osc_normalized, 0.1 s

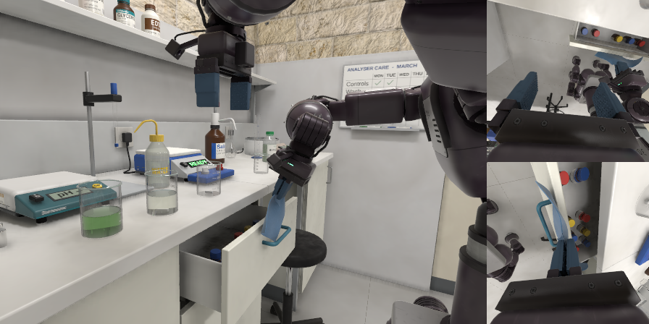R 517 141 224, 40 0 -92, 92 0 40, 3. L 544 365 434, 0 0 -100, 0 -100 0, 94. Camera 285 776 400, 47 -87 -15, -88 -47 2

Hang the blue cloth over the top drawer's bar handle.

[-0.035, 0.005, -0.051, -0.010, -0.107, 0.000, 0.89, 0.000, 0.000, 0.000, 0.000, 0.000, 0.000, -1.00]
